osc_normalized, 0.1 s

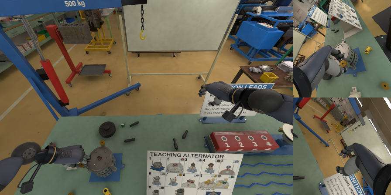R 501 -300 1203, 40 -7 -92, 80 51 31, 39, tips 15 20 124, 24 74 126, 6 74 126, -10 40 66, -21 39 60. L 296 300 986, 0 -1 -100, -24 97 -1, 19, tips 15 -28 124, 24 -62 126, 5 -62 126, -10 -42 56, -22 -42 51. Base. Camera 130 -3 1604, 70 -2 -72, -3 -100 0

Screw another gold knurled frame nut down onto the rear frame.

[0.000, 0.000, 0.000, 0.000, 0.000, 0.000, 0.19, 0.000, 0.000, 0.000, 0.000, 0.000, 0.000, 0.000, 0.000, 0.000, 0.000, 0.000, 0.000, 0.000, 0.000, 0.000, 0.001, 0.000, -0.014, 0.000, 0.000, 0.000, 0.92, 0.000, 0.000, 0.000, 0.000, 0.000, 0.000, 0.000, 0.000, 0.000, 0.000, 0.000, 0.000, 0.000, 0.000, 0.000, 0.000, 0.000, 0.000]
